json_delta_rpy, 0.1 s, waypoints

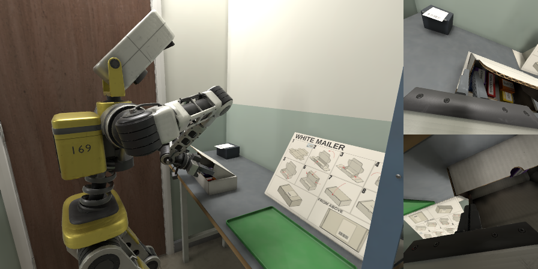R 394 -34 102, 85 -21 -48, 29 95 11, 2. L 438 159 102, 86 -18 -48, -14 -98 11, 10. Base. Camera -81 -677 455, 54 81 -23, 83 -56 -1

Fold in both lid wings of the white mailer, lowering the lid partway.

{"right": {"position": {"x": 0.6, "y": 0.8, "z": 0.5}, "rotation": {"roll": 0.0, "pitch": 0.4, "yaw": 0.1}, "grip": 0.00}, "left": {"position": {"x": -10.8, "y": 6.3, "z": 6.9}, "rotation": {"roll": 0.6, "pitch": 0.8, "yaw": -0.2}, "grip": 0.18}, "base": {"forward": -0.2, "left": 0.0, "turn_left": 0.0}}
